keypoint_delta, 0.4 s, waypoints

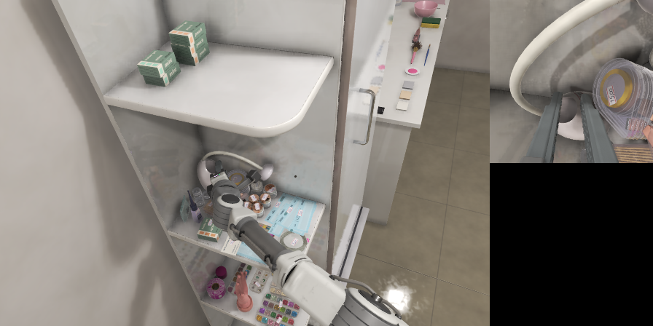R -153 710 699, -17 37 91, 32 90 -31, 23. Camera 792, -9 70 71, 99 12 0

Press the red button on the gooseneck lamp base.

R495506506500500501500500501
